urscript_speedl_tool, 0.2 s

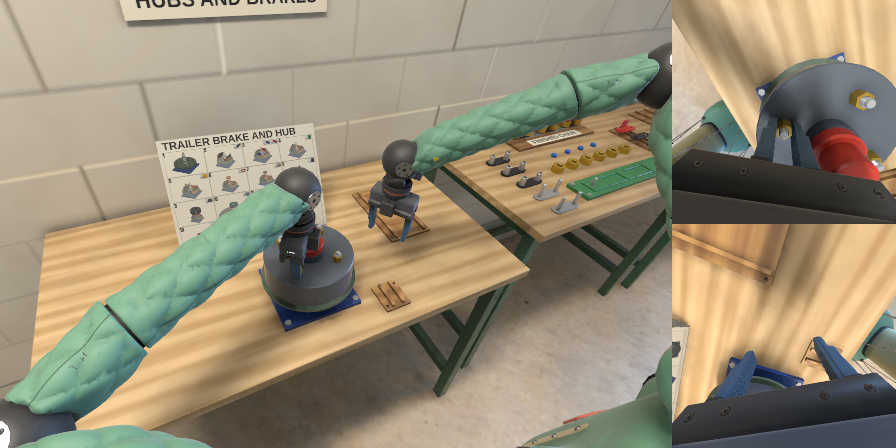R 171 634 717, 0 100 1, 86 0 -50, 80. L -47 613 551, 0 100 0, 15 0 99, 20. Base. Camera 757, 4 66 75, 100 -6 0

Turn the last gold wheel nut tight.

speedl(in_tool([0.000, 0.000, 0.000, 0.00, 0.00, 0.00]), a=5) # right
rq_move(70) # right
speedl(in_tool([0.000, 0.000, 0.000, 0.00, -0.04, 2.07]), a=5) # left
rq_move(255) # left
set_base([0.000, 0.000, 0.00])
